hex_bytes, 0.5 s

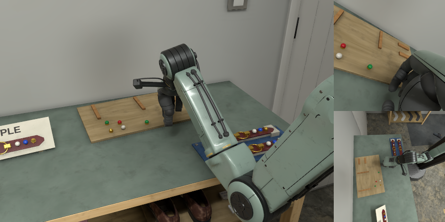R -1 483 828, 1 100 0, -6 0 100, 8, tips 22 36 129, 24 75 130, 8 52 89, -13 48 80. Base. Camera 1393, 0 48 88, 100 1 0

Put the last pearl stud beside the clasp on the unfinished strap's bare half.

CC49BA8C37FE80092DED4800800800800800800800800800800800800800800800
